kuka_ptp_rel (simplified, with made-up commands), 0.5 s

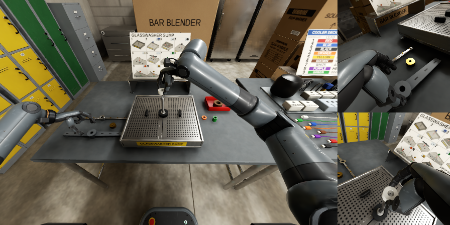R joints 62 39 -40 107 62 -78 50, 594 29 248, -12 28 -95, 91 41 0, 17, tips 17 23 124, 26 69 125, 6 45 64, -14 43 57. L joints -3 65 12 98 95 -69 -11, 506 444 71, -10 -36 -93, -95 30 -1, 66, tips 17 -5 124, 27 -88 125, 6 -88 125, -13 -40 66. Torso joints 596. Base. Head 0 45. Camera 131 1 553, 71 0 -71, 0 -100 0

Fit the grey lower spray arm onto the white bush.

R: PTP_REL {A1 -0.03, A2 0.04, A3 0.00, A4 0.27, A5 -0.05, A6 -0.11, A7 0.19}
R: GRIP(2.1)
R: SET_thumb({thumb_x -0.1, thumb_y -1.9, thumb_z 0.5})
R: SET_index({index_x 0.5, index_y 1.5, index_z 0.5})
R: SET_middle({middle_x 0.0, middle_y 0.0, middle_z 1.4})
L: PTP_REL {A1 -0.07, A2 -0.08, A3 0.20, A4 -0.58, A5 0.22, A6 -0.20, A7 -0.67}
L: GRIP(66.1)
